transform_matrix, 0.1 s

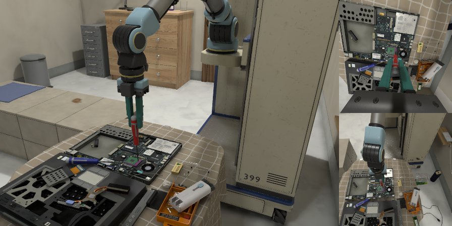R 808 -213 155, 0 1 -100, -3 100 1, 17. Camera 1417 174 513, -83 -38 -41, -42 91 0
matrix: -1.000 -0.025 -0.004 0.808 -0.025 1.000 0.014 -0.213 0.004 0.014 -1.000 0.155; gripper: 0.017

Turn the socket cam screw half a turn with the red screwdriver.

matrix: -1.000 -0.026 -0.004 0.808 -0.026 1.000 0.014 -0.213 0.003 0.014 -1.000 0.151; gripper: 0.008
